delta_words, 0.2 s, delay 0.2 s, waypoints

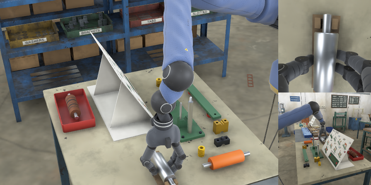R 48 994 1093, -1 100 0, 94 1 33, 38, tips 0 -31 177, 15 29 178, -15 29 178. Base. Camera 1034, -2 54 84, 100 3 0

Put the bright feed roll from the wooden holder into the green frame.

R up 26 near 1 cw 1 close 18t500532487i500476491m500477492 B500500500
